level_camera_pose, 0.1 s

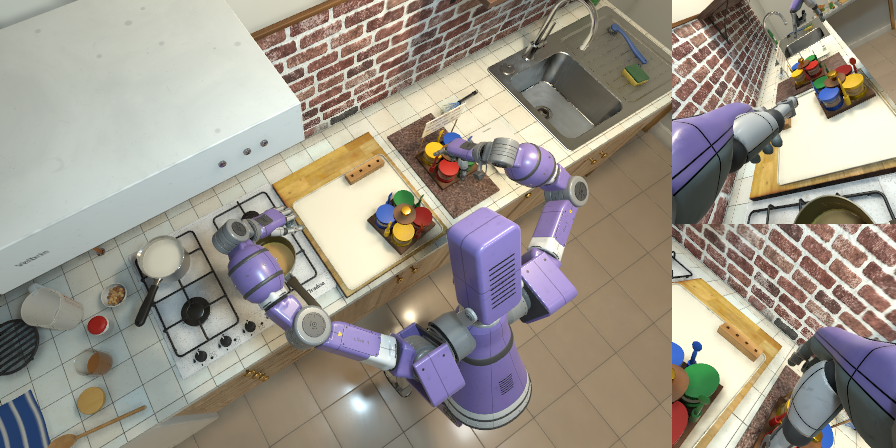R 371 1130 693, -4 100 4, -67 -6 74, 72, tips 15 -12 123, 15 106 124, 6 44 74, -10 40 66. L -158 1112 446, 8 100 5, -64 9 -77, 0, tips 65 -95 80, 23 -80 105, 5 -84 111, -13 -79 106. Base. Camera 1411, 1 92 40, 100 -1 0
R593782423496600504433494574072t500500500i500500500m500500500r500500500 L461778362508600505436509423000t500500500i500500500m500500500r500500500 B500500500

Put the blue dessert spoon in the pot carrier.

R596781424496600505433494574071 L460778361i500499500m500499500
